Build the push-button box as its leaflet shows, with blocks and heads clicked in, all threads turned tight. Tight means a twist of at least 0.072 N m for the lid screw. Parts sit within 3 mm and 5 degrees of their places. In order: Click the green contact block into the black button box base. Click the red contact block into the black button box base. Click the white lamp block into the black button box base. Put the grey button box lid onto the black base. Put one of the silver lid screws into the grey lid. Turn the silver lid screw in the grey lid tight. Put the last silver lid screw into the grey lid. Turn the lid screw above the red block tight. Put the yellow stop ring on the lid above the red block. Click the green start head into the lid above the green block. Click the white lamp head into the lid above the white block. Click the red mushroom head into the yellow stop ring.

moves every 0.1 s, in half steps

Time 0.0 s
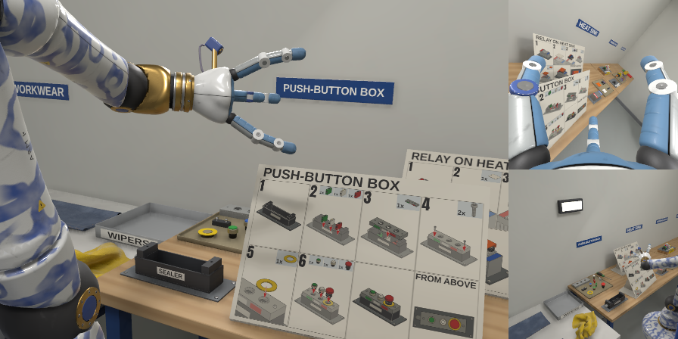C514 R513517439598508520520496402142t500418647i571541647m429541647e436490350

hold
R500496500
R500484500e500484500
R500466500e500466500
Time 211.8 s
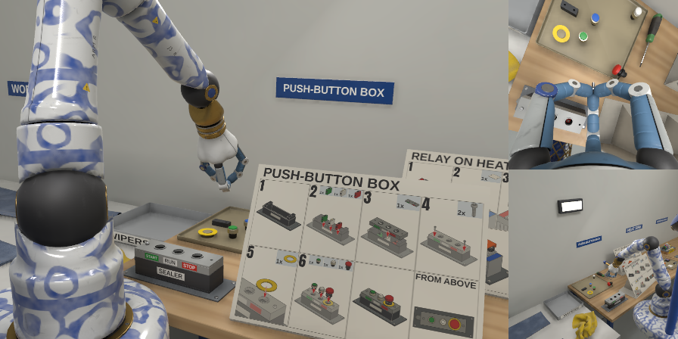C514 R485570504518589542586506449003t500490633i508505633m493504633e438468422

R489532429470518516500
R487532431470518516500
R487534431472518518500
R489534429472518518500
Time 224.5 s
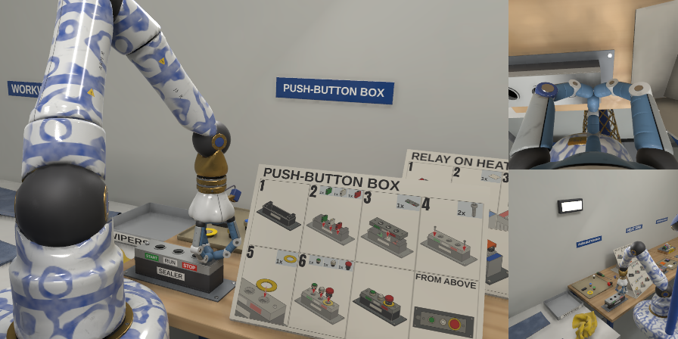C514 R480601473500600501543501410003t500491632i509505632m492505632e435478442

R500502498500512500500t500499500i501500500m499500500
R500502498500454500500t500498500i501501500m499501500
R500502500498414500500t500498500i502501500m498501500
R500502500498394498500t500497500i503502500m497502500
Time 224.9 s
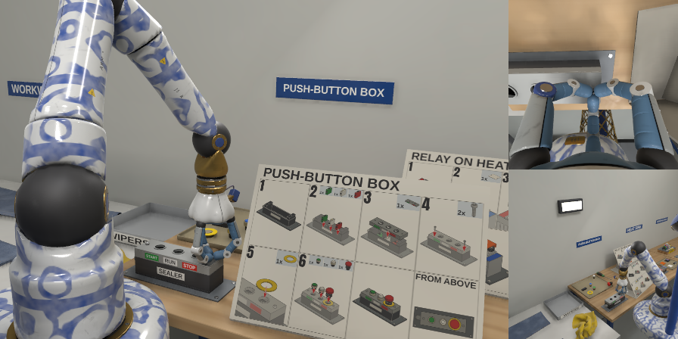C514 R480601473500600500562500421006t500489632i510505632m491506632e437477441

R500500500500392498500t500497500i503502500m497502500e525490487
R500498500500392500500
R500498500500392500500t500498501i501501501
R502500500500392500500m499500501
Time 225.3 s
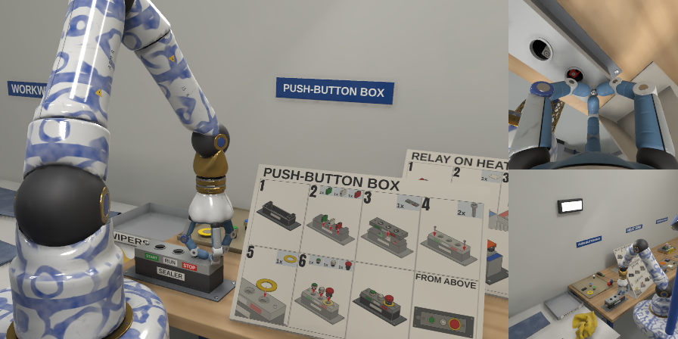C514 R480601473501600500599499488012t500486632i513507632m488507632e443475438

R500500500500392500500
R500500500498392500500
R500498500498392500500
R502498500500392500500
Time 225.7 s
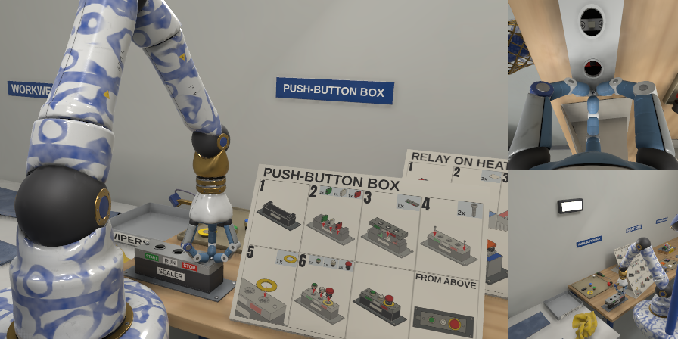C514 R480601473501600500579500562014t500486632i513507633m487507633e449474435

R502500500500392500500
R500500500500392500500
R500500500500392500500
R500498500500392500500
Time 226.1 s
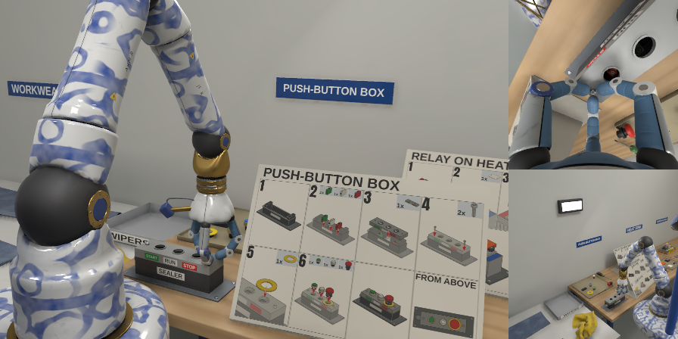C514 R480601473500600501512499599014t500486632i513507633m487507633e454473432

R500498500498392498500
R500500500498392498500
R500502500500392500500
R502502500500392500500e519502492
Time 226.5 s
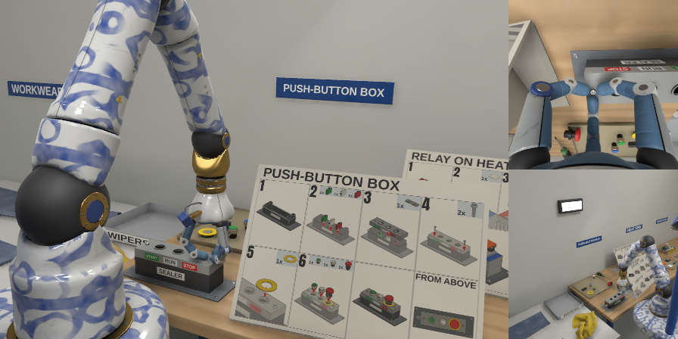C514 R480601473501600500438500578014t500486632i513507633m487507633e459473430

R500500500500392500500t500503500i497499500m503499500
R498500500500392498500t500505500i496498500m505498500
R500500500500392498500t500505500i496498500m505497500
R502500500498392500500t500505500i496497500m505497500
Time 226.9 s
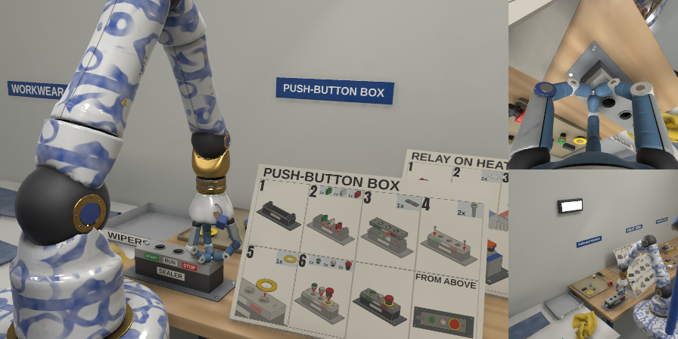C514 R480601473501600501401501512006t500489633i510506633m491506633e463473428

R500498500498400500500t500500499i499500500m501499500
R500500500500436500500t500502498i496498497m504498496
R500502500500474500500t500504496i493495493m508496493
R500500500500496500500t500502499i496497496m505498496
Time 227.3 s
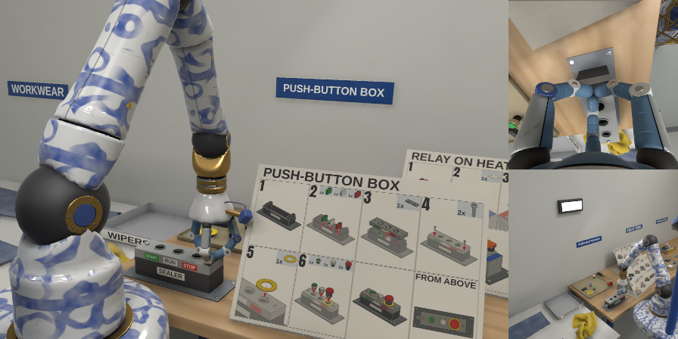C514 R480601473500600500407500464004t500491632i509506632m491504632e467474426

Rt500502499i496497497
R500500500500508500500i495496496m505498496
R500500498500544500500t500503498m506498496
R500500498500584500500t500504497i494496495m507497495
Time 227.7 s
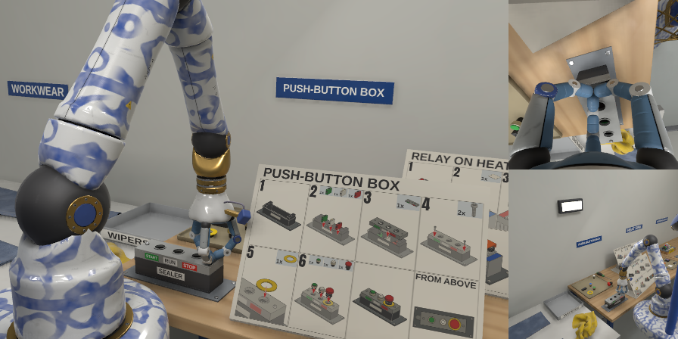C514 R480601473501600500403501475004t500490632i509505632m492505632e466473427

R500500498500604500500i493496495
R500502498500608502500t500505497i492496494m508496494
R500502498502610502500m508495494
R500502498500610500500
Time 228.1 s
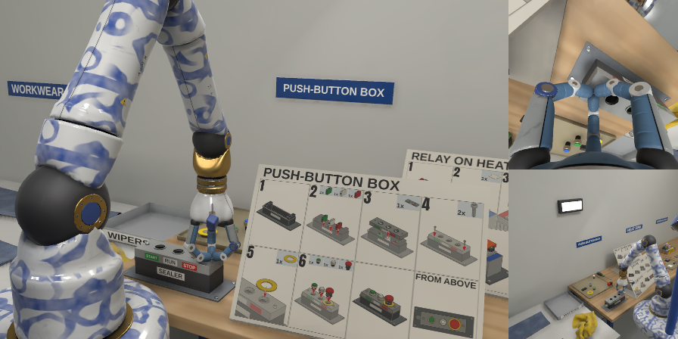C514 R480601473500600500413500550004t500491631i509505632m492505632e461473429

R500502498500608500500
R500502498500608500500
R500502498500608500500
R498502498500608502500
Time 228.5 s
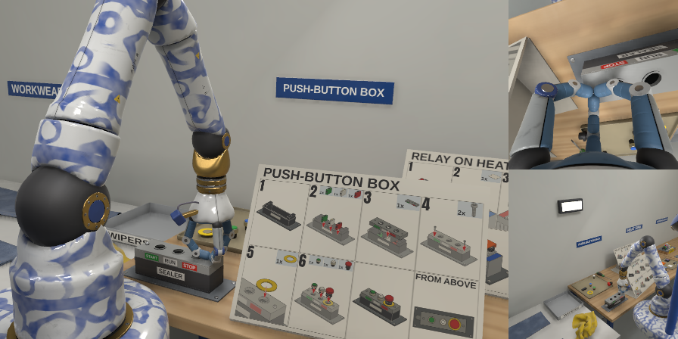C514 R480601473501600500474500597004t500491632i509505632m492505632e456473431

R498502498500608502500e471502514
R498502498500608500500
R498502498500608500500
R498502498500608500500
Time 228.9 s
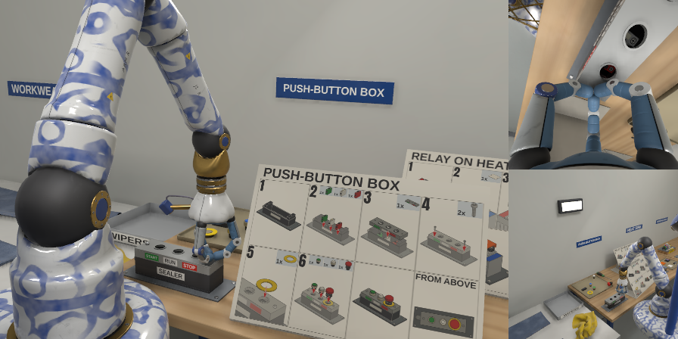C514 R480601473500600500550500587004t500491632i509505632m492506632e451473434

R498502498500608500500
R498502498500608500500
R498502498502608500500
R498502498500608500500
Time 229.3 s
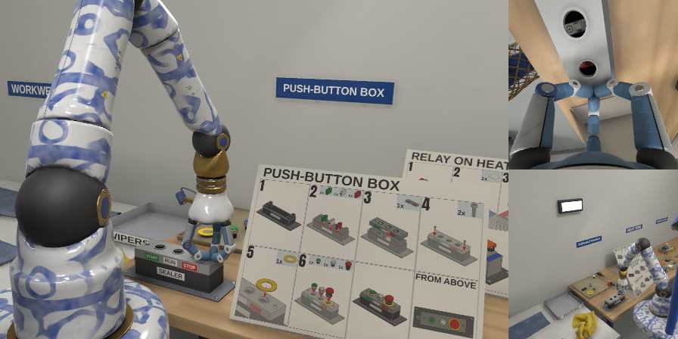C514 R480601473500600500597499526004t500491632i509505632m492506632e446474436

R498502498500608500500
R498502498500608500500i491496493m508494493
R498502498500608500500
R498504498500608500500
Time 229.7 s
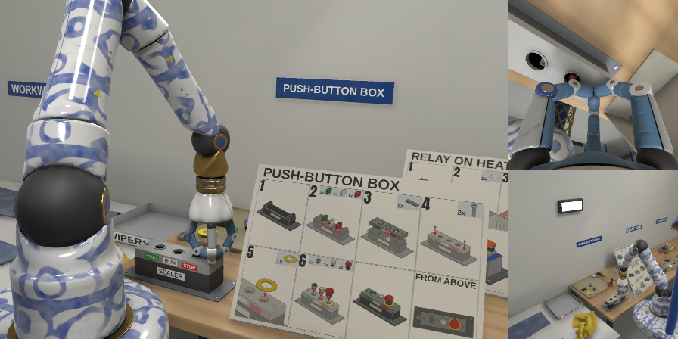C514 R480601473500600500587500451004t500491632i509505632m492506632e440476439

R498504498500610500500
R498502498500600500500t500504498i493497495m506495495e464516521
R500502498500560500500t500501500i497499499m502498499
R500502498500512500500t500499500i500501500m499500500
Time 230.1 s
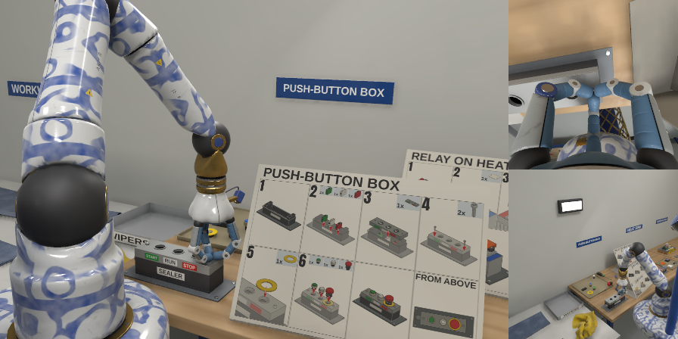C514 R480601473500600500539500408004t500491632i509505632m492506632e434478442

R499502496500456500500i501501500m499501500
R500502498500414500500t500498500i502502500m498502500
R500502498500394500500t500497500i503502500m497502500
R500500500500390500500t500497500i503502500m497502500
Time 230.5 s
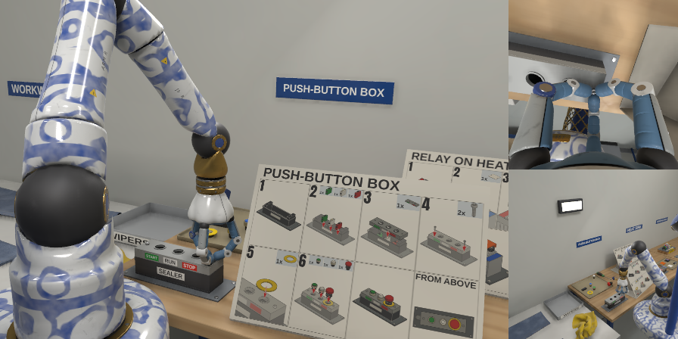C514 R480601473500600500578500437008t500488632i511506632m491507632e439477440

R500498500500390500500i503501500
R500500500500390498500i501500500m498501500
R500500500500392498500t500499500
R500500500498392500500t500499501i500500501
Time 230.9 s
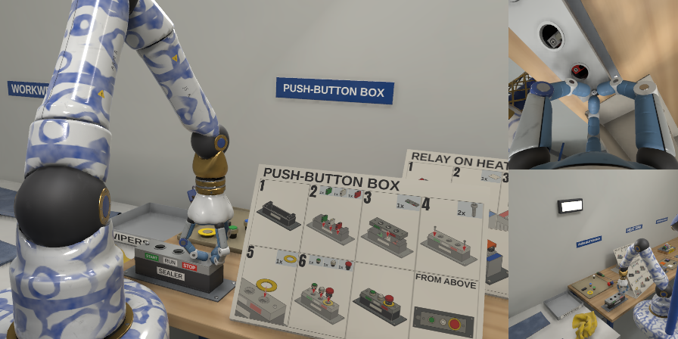C514 R479602473501600501599499512013t500486632i513507632m488508632e445474437

R500498500498392500500
R502498500500392500500t500499501m499499501
R500500500500392500500
R500500500498394500500
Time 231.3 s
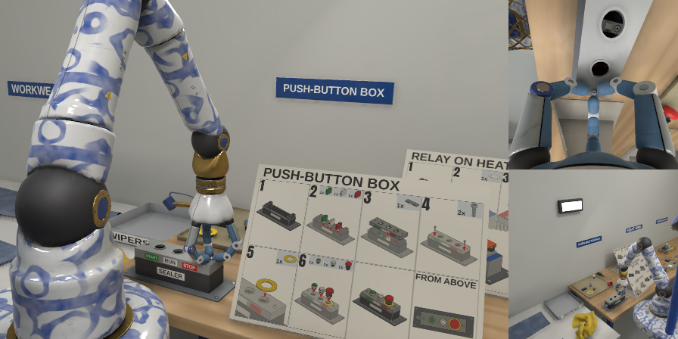C514 R480601473501600500562499578014t500485633i514507633m487508633e451473434

R500500500498392500500
R502500500500392500500
R502498500500392500500
R500500500500392500500
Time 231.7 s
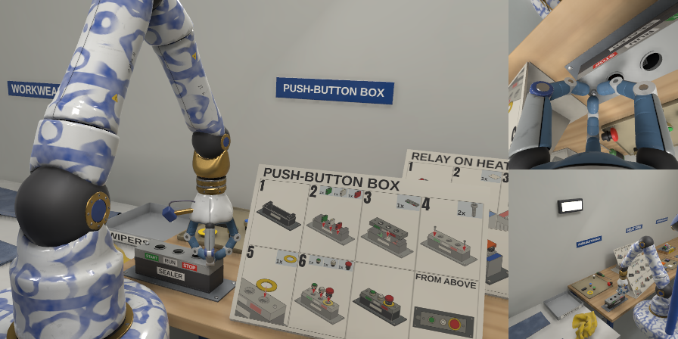C514 R480601473500600500488500599014t500485633i513507633m487507633e456473431

R500500500500392500500
R500500500500392500500
R500500500500394498500e515500494
R500502500500392498500t500503500i497499500m503499500
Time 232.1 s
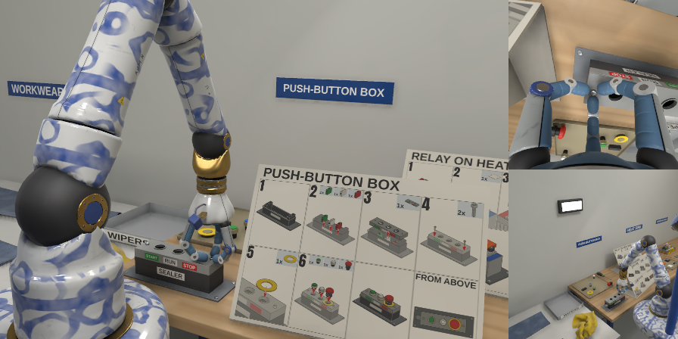C514 R480601473500600500422500562014t500485633i513507633m487507633e460473429

R500500500498392498500t500505500i495498500m505497500
R500500500498392500500t500505500
R500500500500392500500t500505500i496497500m505497500
R500500500500400500500t500500499i495497500m500501500
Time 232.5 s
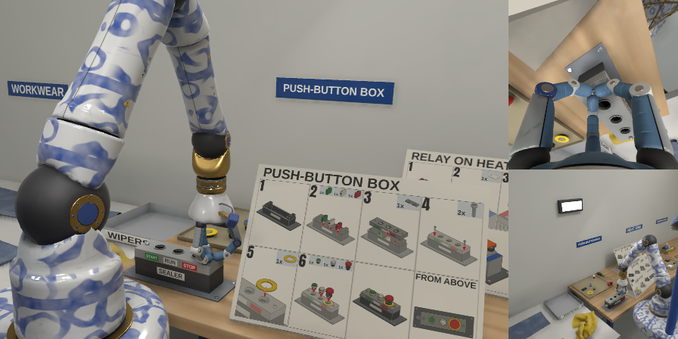C514 R480601473500600500401500488005t500490633i509505633m490505633e465473427

R500500500500436500500t500501499i498499498m503499498
R500502500t500503497i496497496m506498495
R500502500500496500500
Rm505498497
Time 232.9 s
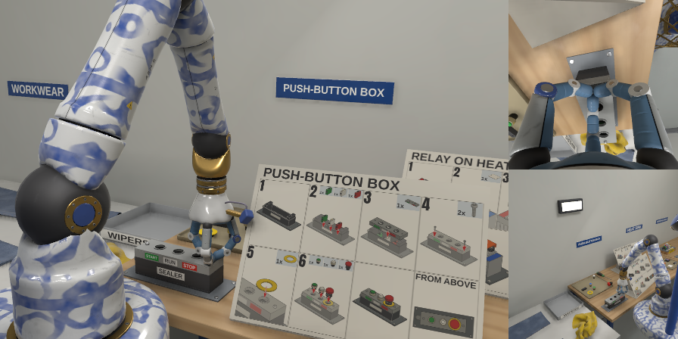C514 R480601473500600500408500461004t500490632i508505633m491505632e467473426

R500500500500508500500
R500500500500546500500
R498502500500586500500
R498502500500606500500i495497496m505496496
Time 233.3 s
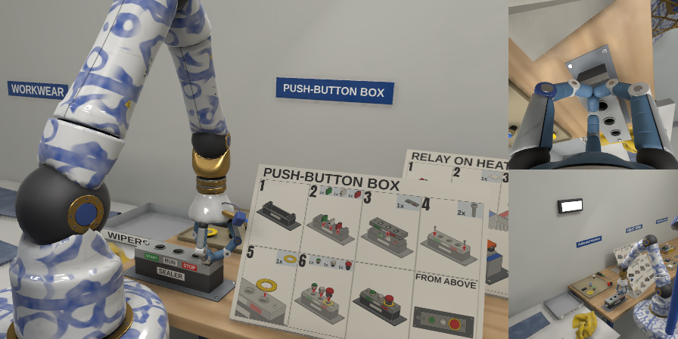C514 R480601473501600500400501491004t500490632i508504633m492505632e465473427

R498502500500610500500t500504498i494497496m505496496
R500502500500612502500i493497495m506496495
R500502500502610502500t500505497m507495495
R500502500500610500500t500506497i492496494
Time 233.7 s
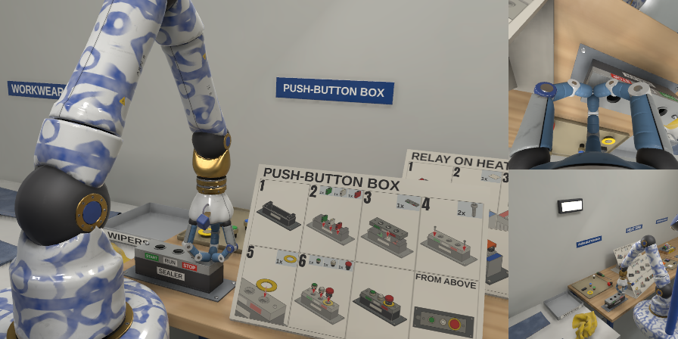C514 R480601473500600500423500564004t500490632i508504632m491505632e460473429

R498502500500612500500m508494494
R500502500500612500500i491496493
R500502500500612500500e470504516
R500502502500610500500
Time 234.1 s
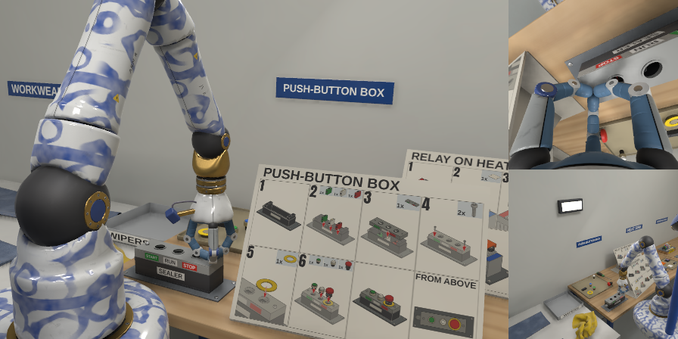C514 R480601473501600500493500600004t500490632i508505632m491505632e455473432

R500502502502610502500
R500502500502610502500
R500502500500612500500
R500502500500612500500
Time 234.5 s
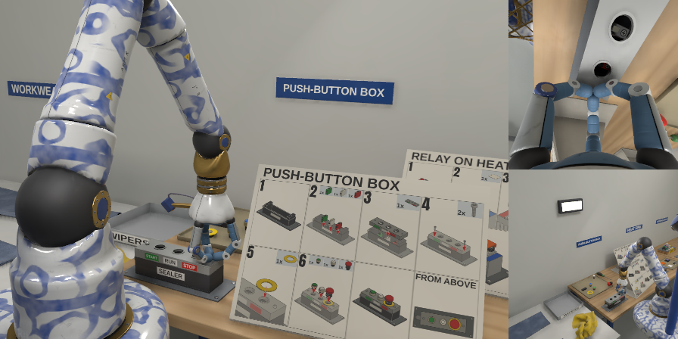C514 R480601473500600500567500575004t500490632i508505632m491505633e450474434

R502502500500610500500
R502502500500610500500
R502502500500612500500
R502502500502612500500
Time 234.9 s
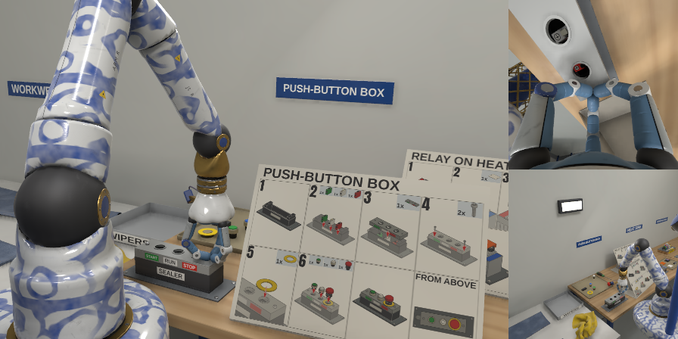C514 R480601473500600500600500504004t500490632i508505632m491505633e445475437

R502504498502612500500
R502504498500610500500m508493493e464512521
R500502498500610500500
R500504498500612500500
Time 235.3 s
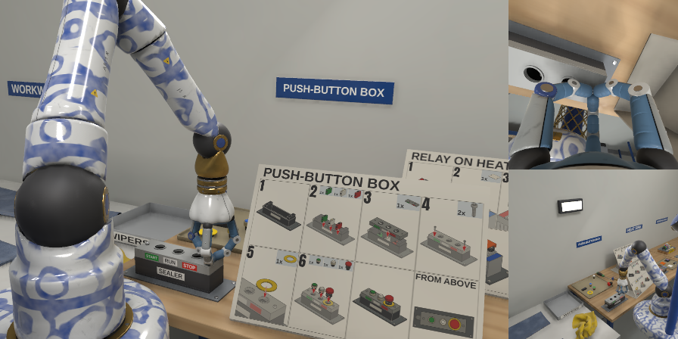C514 R480601473500600500573500431004t500490632i508505632m491505632e438477441

R500504498500604500500t500505497i493497495m506495495
R500502500500562500500t500502499i498499498m502498498
R498502500500512500500t500499500i501500500m499500500
R498502500500456500500t500498500i501501500m499501500
